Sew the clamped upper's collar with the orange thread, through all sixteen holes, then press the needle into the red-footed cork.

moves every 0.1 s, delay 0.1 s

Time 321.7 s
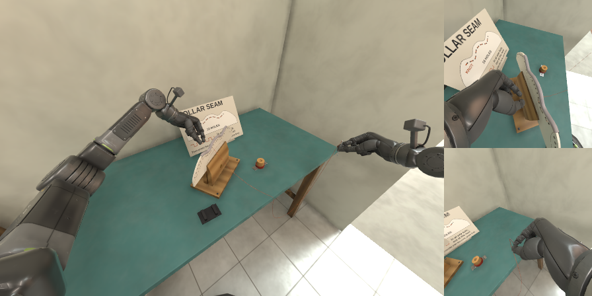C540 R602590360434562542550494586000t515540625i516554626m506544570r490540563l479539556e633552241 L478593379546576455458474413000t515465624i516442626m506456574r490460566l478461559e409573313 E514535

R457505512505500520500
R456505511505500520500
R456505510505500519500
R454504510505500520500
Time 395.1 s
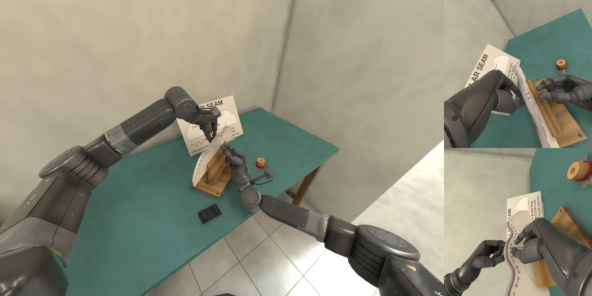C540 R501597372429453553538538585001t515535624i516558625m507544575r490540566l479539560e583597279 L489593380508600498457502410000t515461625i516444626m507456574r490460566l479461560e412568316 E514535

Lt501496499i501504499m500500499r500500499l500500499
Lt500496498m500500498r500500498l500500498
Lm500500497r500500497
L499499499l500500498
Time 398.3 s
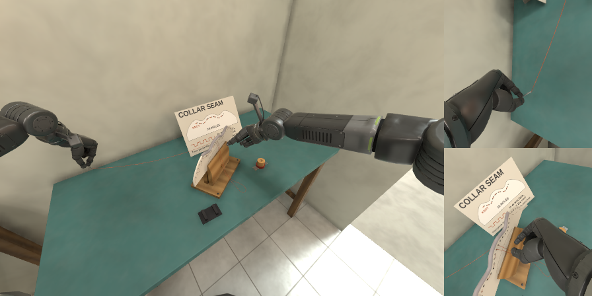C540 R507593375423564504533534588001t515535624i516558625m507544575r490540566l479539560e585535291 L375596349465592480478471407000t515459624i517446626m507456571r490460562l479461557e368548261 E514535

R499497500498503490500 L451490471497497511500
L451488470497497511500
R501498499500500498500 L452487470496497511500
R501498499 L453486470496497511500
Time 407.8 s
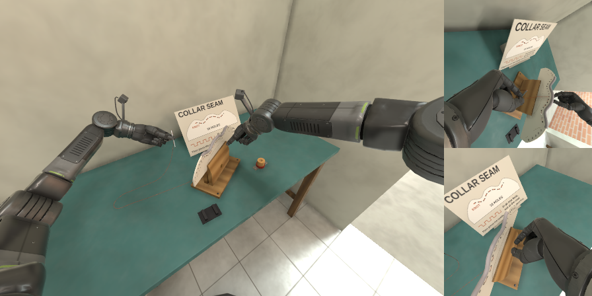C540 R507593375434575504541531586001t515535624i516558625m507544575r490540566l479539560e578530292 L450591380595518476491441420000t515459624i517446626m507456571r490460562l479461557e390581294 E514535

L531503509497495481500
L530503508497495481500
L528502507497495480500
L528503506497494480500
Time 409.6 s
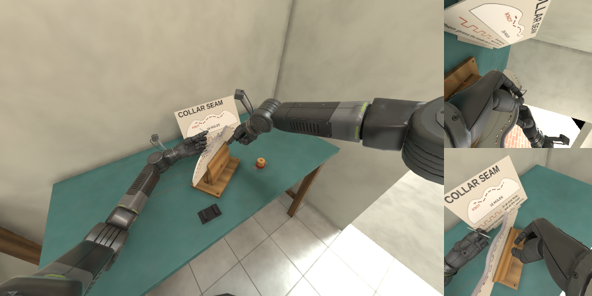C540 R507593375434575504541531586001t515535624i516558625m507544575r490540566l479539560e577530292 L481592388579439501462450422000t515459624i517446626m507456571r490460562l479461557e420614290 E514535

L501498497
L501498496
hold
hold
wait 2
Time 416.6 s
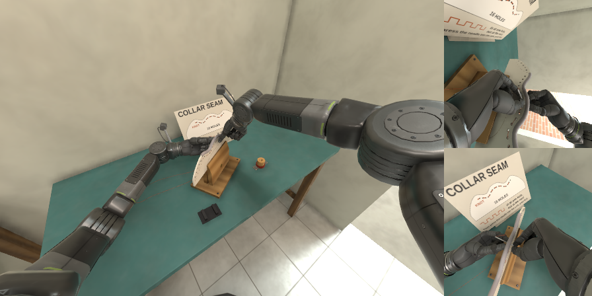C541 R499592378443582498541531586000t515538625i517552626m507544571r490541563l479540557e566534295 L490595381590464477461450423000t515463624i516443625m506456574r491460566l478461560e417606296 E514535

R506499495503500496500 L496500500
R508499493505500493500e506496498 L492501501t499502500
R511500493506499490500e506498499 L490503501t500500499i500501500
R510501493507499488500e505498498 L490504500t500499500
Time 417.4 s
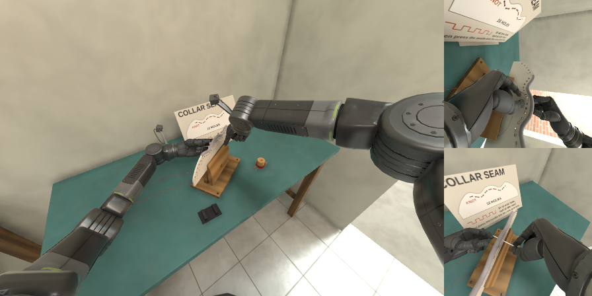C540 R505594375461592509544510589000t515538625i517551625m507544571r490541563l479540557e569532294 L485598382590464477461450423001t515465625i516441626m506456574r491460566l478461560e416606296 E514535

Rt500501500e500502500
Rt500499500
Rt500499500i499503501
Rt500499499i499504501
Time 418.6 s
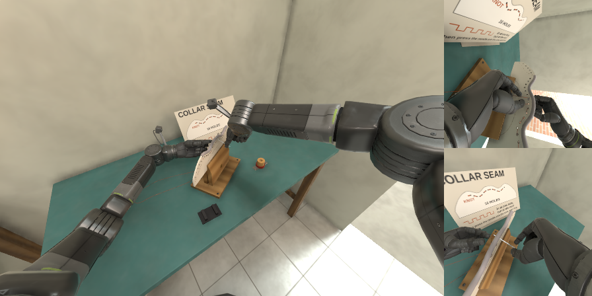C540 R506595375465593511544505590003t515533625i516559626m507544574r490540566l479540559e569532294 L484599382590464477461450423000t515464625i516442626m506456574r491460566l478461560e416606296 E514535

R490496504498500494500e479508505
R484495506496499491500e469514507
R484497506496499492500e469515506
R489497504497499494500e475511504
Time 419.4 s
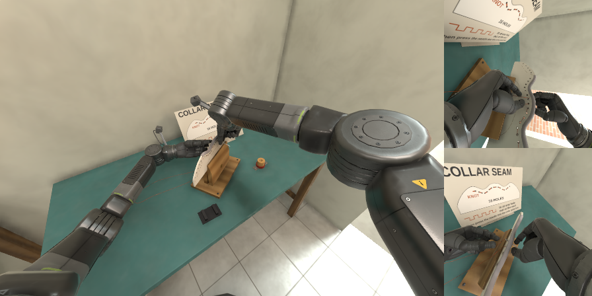C540 R499594378479598505543505590001t515535624i516559626m507544574r490540566l479539559e556538297 L484599382590464477461450423000t515464625i516442626m506456574r491460566l478461560e416606296 E514535

hold
hold
hold
hold
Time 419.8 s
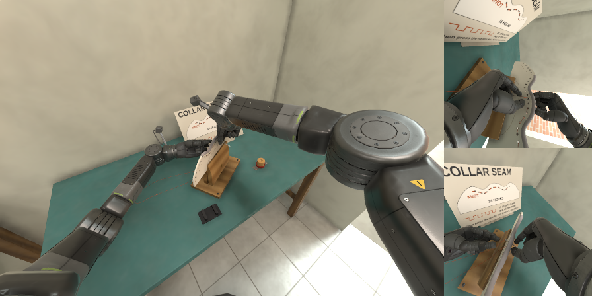C540 R499594378479598505543505590001t515535624i516559626m507544574r490540566l479539559e555538297 L484599382590464477461450423000t515464625i516442626m506456574r491460566l478461560e416606296 E514535

hold
hold
hold
hold
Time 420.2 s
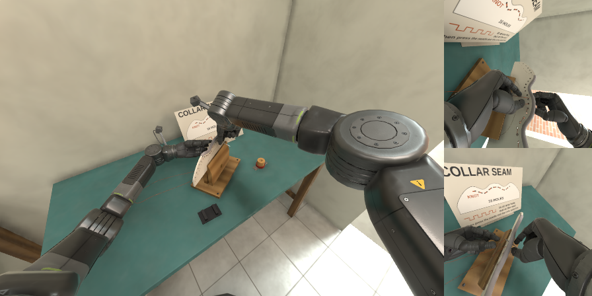C540 R499594378479598505543505590001t515535624i516559626m507544574r490540566l479539559e555538297 L484599382590464477461450423000t515464625i516442626m506456574r491460566l478461560e416606296 E514535

hold
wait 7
Rt500502500i500497500
Rt500505500i501494500
Rt500505500i501494500
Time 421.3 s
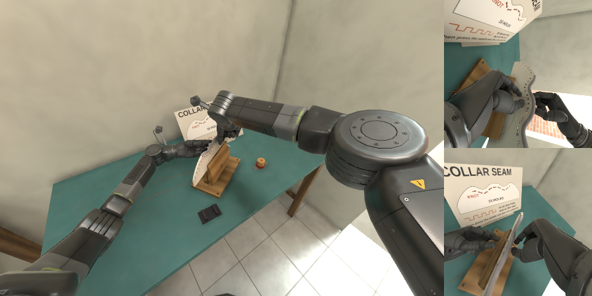C540 R499594378479598505543505590000t515536624i516558626m507544574r490540566l479539559e555538297 L484599382590464477461450423000t515464625i516442626m506456574r491460566l478461560e416606296 E514535

Rt500505500i501494500
Rt500502499
R502499498t500503499m500500498r500500499l500500499
R504500497i500497499m500500497r500500498l500500498e504505501 L500498500
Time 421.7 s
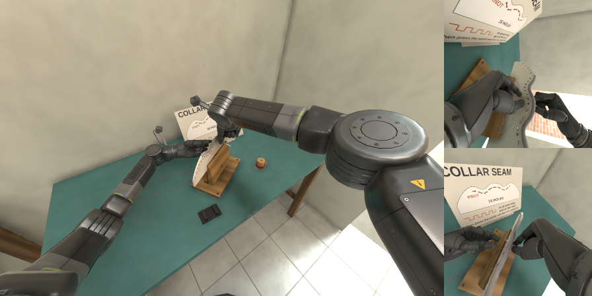C540 R499594378479598505543505590000t515539625i517553626m507544574r490540566l479539559e555538297 L484599382590464477461450423000t515464625i516442626m506456574r491460566l478461560e416606296 E514535

R507500495i500498499r500500497e508507502 L497496504502500502500
R510501494m500500498e512507501 L494494509505500504500
R513501493e515505500 L497490512509501509500
R514501492e516505500 L503489512512501512500
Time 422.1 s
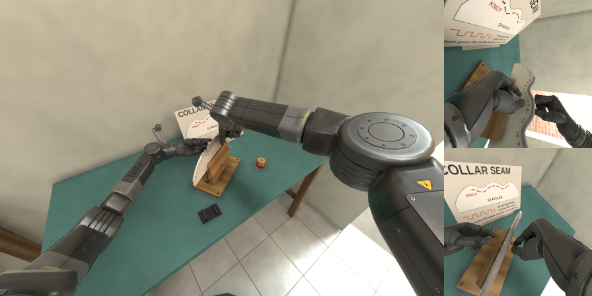C541 R501594377479598505543505590000t515538625i517551625m507544571r490540563l478539557e559539297 L483598384591466476462451422000t515464625i516442626m506456574r491460566l478461560e416605298 E514535

R519500490e522506499 L505488510514502514500
R525498488499500500500e528505497 L505491507514502515500
R537494488497499498500e533499494 L503492504514503515500
R546491488494498497500e534494492 L502494501513505515500
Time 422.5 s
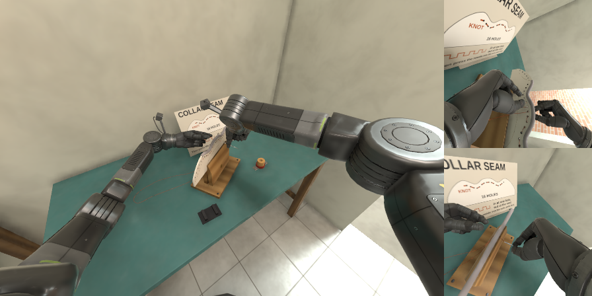C540 R508595374479598505543505590000t515538625i517551625m507544571r490540563l478539557e568541296 L484595388595488470468459415000t515464625i516442626m506456574r491460566l478461560e417598304 E514535

R553487488492498496500e535491489 L500495500513506515500
R555487486492497496500e536491487 L499496499513506516500
R556487486493497496500e536492485 L500496499512507516500
R555488486494496496500e534492484 L501496498511507516500
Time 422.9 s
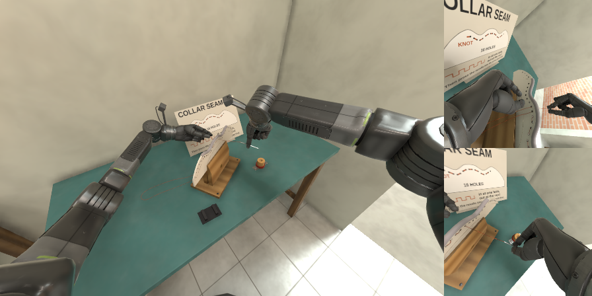C540 R528591369484599495541511590000t515538625i517551625m507544571r490540563l478539557e583538292 L484595389592514463469469410000t515464625i516442626m506456574r491460566l478461560e416592308 E514535

R555489485494496496500 L501496499511507515500
R556490484495496495500 L501496499511508516500
R556489484496496495500 L501494500510508516500
R556489484496495495500 L502494500509508517500
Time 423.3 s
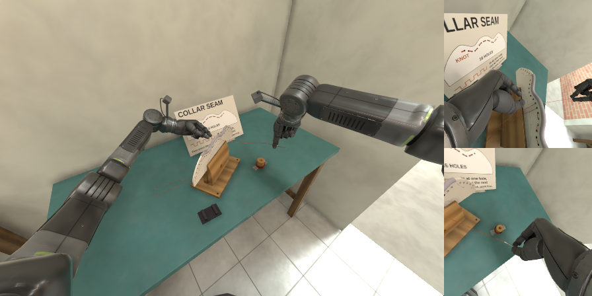C540 R550587363490599487537516591000t515538625i517551625m507544571r490540563l478539557e597536285 L483595389582539458466475409000t515464625i516442626m506456574r491460566l478461560e416585312 E514535

R556490484496495495500e528494477 L503494500509508517500
R555490484497495494500 L504495500508508517500
R555491483498495494500 L503496500507508517500
R554491482498495493500 L503496499505507516500
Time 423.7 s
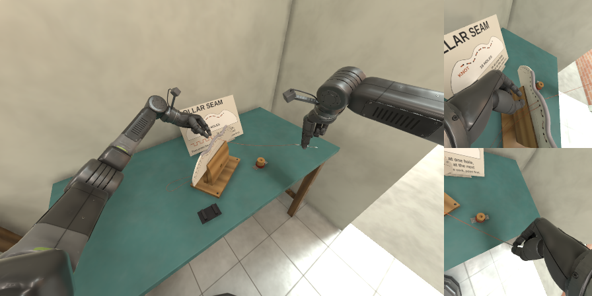C541 R572583357498598482532518593000t515538625i517551625m507544571r490540563l478539557e609533275 L483594389566561456461477411000t515464625i516442626m506456574r491460566l478461560e419577316 E514535

R555491482498496493500 L502497498504506514500
R555491482498496492500e520498474 L502498498503504511500
R554492482499496492500e519499475 L500498499502502506500
R553492482499495491500e517500476
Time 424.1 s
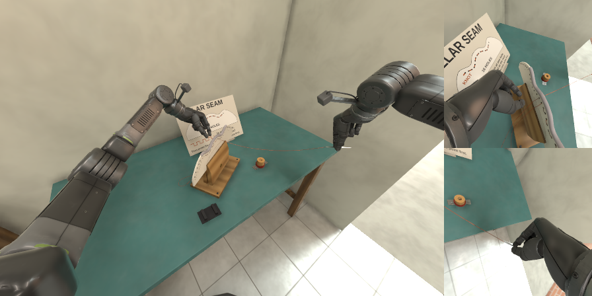C541 R594580350508598480528517594000t515538625i517551625m507544571r490540563l478539557e618533265 L483594389549575455458475413000t515464625i516442626m506456574r491460566l478461560e422572319 E514535

R553493481499496490500e516500475
R553493481499496490500e514499476 L500499499500500500500
R553493481499496489500 L500499499
R553493480498496489500
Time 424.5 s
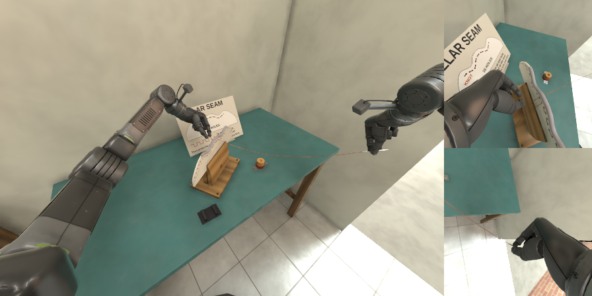C540 R616578343522595479524515596000t515538625i517551625m507544571r490540563l478539557e625534255 L483594389547576455458475413000t515464625i516442626m506456574r491460566l478461560e422571319 E514535

R553492480498497488500
R553492480499497488500
R552492480499497487500e509503479
R552492480498498487500e507501481
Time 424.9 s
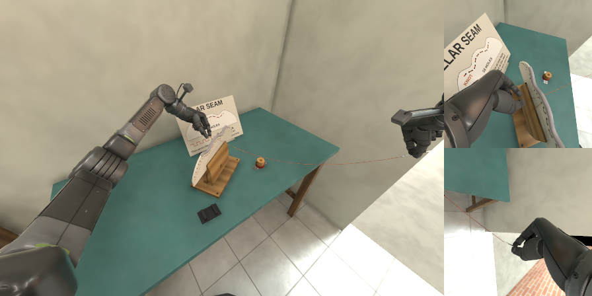C540 R638575336538590479522514597000t515538625i517551625m507544571r490540563l478539557e630535245 L483594389547576455458474413000t515464625i516442626m506456574r491460566l478461560e422571319 E514535

R552491480497498486500e506502482
R551492479497498486500e506505484
R550490479497499485500e505503483
R550490478497499485500e505504485
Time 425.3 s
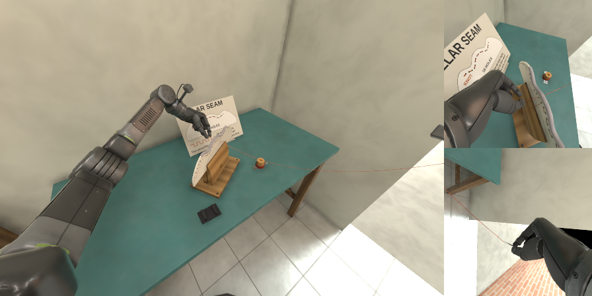C540 R660572328554581477521513597000t515538625i517551625m507544571r490540563l478539557e632536238 L483594389547576455458474413000t515464625i516442626m506456574r491460566l478461560e422571319 E514535

R550490478496499484500e504504487
R551490477495500484500e503504487
R549490476494500483500e503504490
R549487476494501483500e502503489
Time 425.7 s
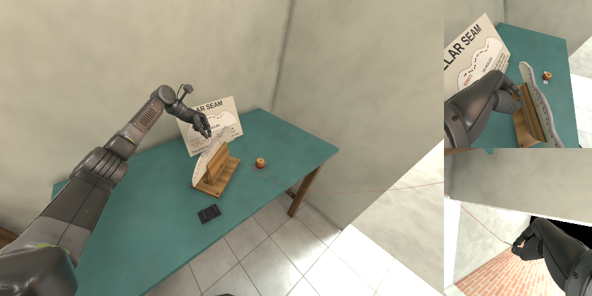C540 R681568319570566474523514596000t515538625i517551625m507544571r490540563l478539557e634538232 L483595390547576455458474413000t515464625i516442626m506456574r491460566l478461560e422571320 E514535

R547487475494501483500
R547487473494501483500
R547486472493501483500
R546485471492501483500
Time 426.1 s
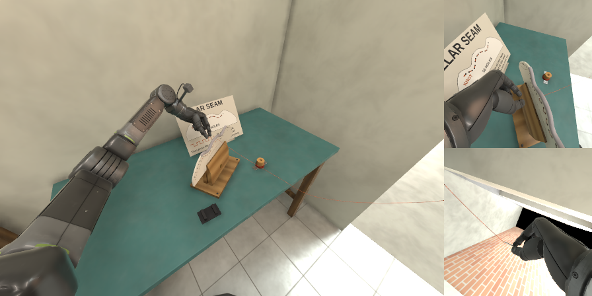C540 R702562309583546468528516595000t515538625i517551625m507544571r490540563l478539557e635539227 L483594389547576455458474413000t515464625i516442626m506456574r491460566l478461560e422571320 E514535

R544483470493502483500
R542482468493502484500
R539482468494502485500
R536482468495502487500e500500492
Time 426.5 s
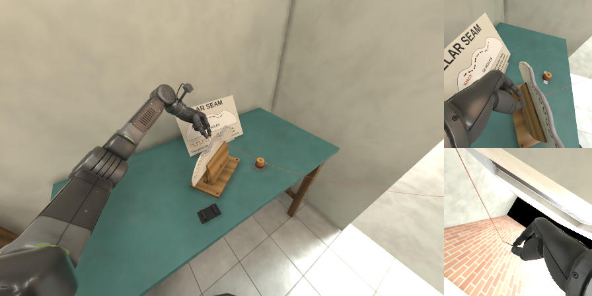C540 R721556297590523462534519592000t515538625i517551625m507544571r490540563l478539557e636542224 L483594389547576455458474413000t515464625i516442626m506456574r491460566l478461560e422571320 E514535

R528485473497501490500
R519487480498501493500
R510493488
hold
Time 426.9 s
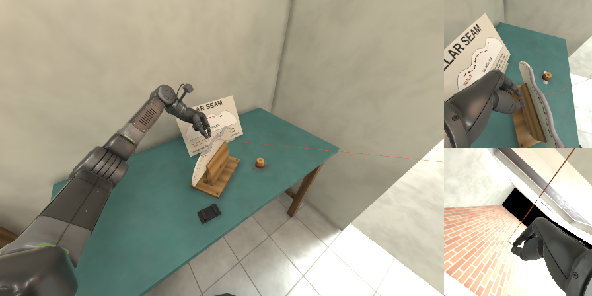C540 R733550287591508459539518590000t515538625i517551625m507544571r490540563l478539557e636542221 L483594390547576455458474413000t515464625i516442626m506456574r491460566l478461560e422571320 E514535

R499498498
R498498499
hold
hold
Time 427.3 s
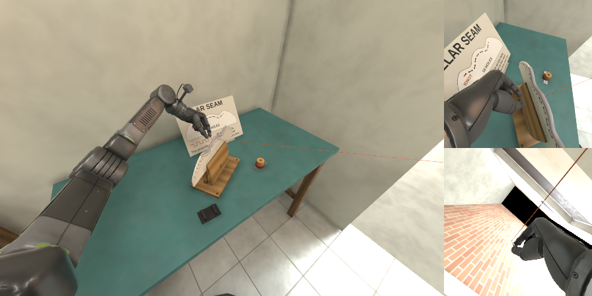C540 R734549285591507459539518590000t515538625i517551625m507544571r490540563l478539557e636543220 L483594390547576455458474413000t515464625i516442626m506456574r491460566l478461560e422571320 E514535

hold
R497498499 L497499499
R496497499 L497500500
R496497499
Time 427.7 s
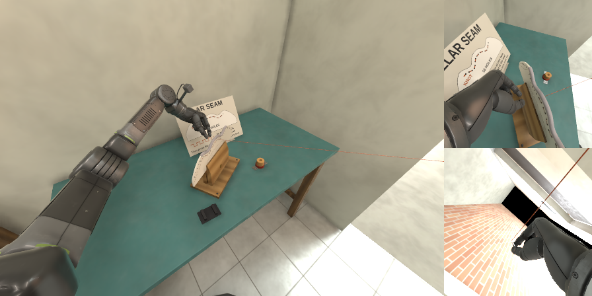C540 R734549286591507459539518590000t515538625i517551625m507544571r490540563l478539557e636543220 L483594390547576455458474413000t515464625i516442626m506456574r491460566l478461560e422571320 E514535

L498499499
hold
hold
hold
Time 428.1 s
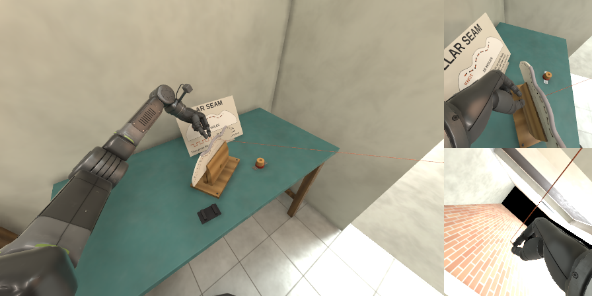C540 R733549286591507459539518590000t515538625i517551625m507544571r490540563l478539557e636543220 L483594390547576455458474413000t515464625i516442626m506456574r491460566l478461560e422571320 E514535

hold
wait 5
R502498498
R505497497
R504497497
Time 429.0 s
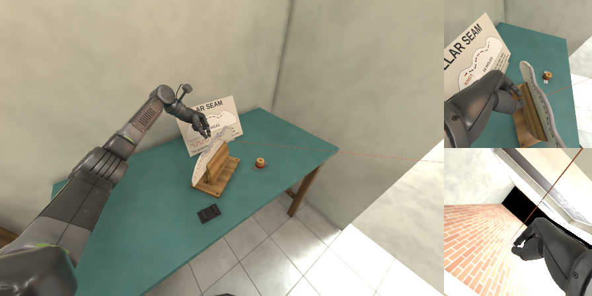C540 R734549285591507459539518590000t515538625i517551625m507544571r490540563l478539557e636543220 L483594390547576455458474413000t515464625i516442626m506456574r491460566l478461560e422571320 E514535

R500498499
R493501505503499502500
R485504512506499506500
R477508521510499510500
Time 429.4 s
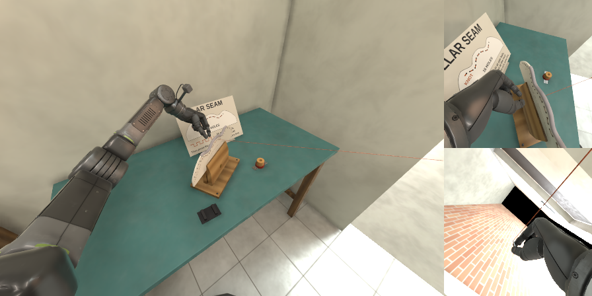C540 R734549286591508459539518590000t515538625i517551625m507544571r490540563l478539557e636543221 L483594390547576455458474413000t515464625i516442626m506456574r491460566l478461560e422571320 E514535

R470510527512499512500
R465512531514500514500
R462513532514500515500
R460513532514499516500
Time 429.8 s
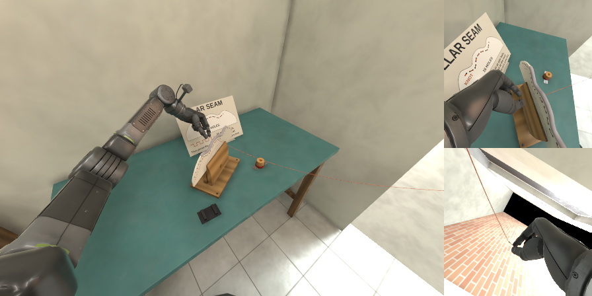C540 R724555296589529463536509593000t514538625i517551625m507544571r490540563l478539557e636542223 L483594390547576455458474413000t515464625i516442626m506456574r491460566l478461560e422571320 E514535

R460513530514499517500e498495509
R459513530514500517500e498494511 L499499499
R458512530513500517500e498495512
R457512530513500518500e498499511
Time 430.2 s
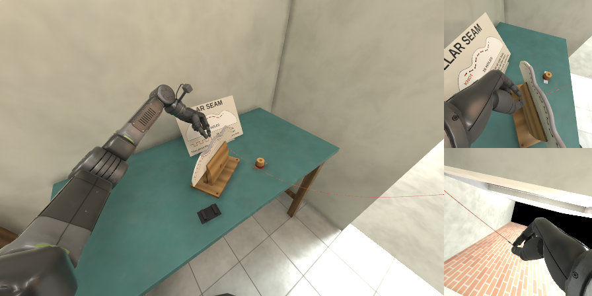C540 R708561309579554472534499594000t514538625i517551625m507544571r490540563l478539557e635540226 L483594390547576455458474413000t515464625i516442626m506456574r491460566l478461560e422571320 E514535

R457512528513500518500e498498510
R457513527513500518500
R457512527512500518500
R456512528512500518500
